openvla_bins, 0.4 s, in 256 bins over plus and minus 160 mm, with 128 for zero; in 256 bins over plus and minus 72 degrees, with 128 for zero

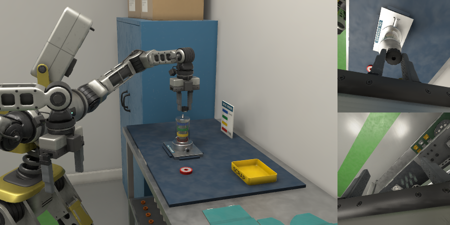R -258 161 905, 0 96 28, 36 -26 90, 110. L 64 -21 1465, 0 96 28, 94 -10 34, 32. Base. Camera 1440, 0 -96 -28

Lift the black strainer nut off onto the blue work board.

128 128 128 128 128 128 255 151 139 161 128 156 136 51 128 128 128
